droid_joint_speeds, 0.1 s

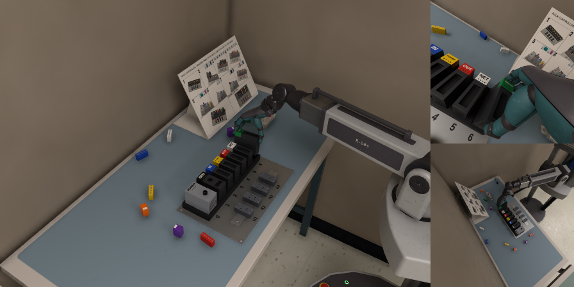R joints 34 87 72 24 -59 -20, 615 -282 110, 1 24 -97, 96 -28 -6, 92, tips 14 -4 123, 22 104 118, 4 102 123, -13 100 119, -28 98 100. Torso joints 698. Base. Camera 447 967 1142, 18 -74 -65, -97 -24 1

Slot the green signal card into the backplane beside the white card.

[0.00, 0.00, 0.000, 0.00, 0.00, 0.00, 0.17, 0.000, 0.000, 0.000, 0.000, 0.000, 0.000, 0.000, 0.000, 0.000, 0.000, 0.000, 0.000, 0.000, 0.000, 0.000, 0.000, 0.000, 0.000, 0.00]
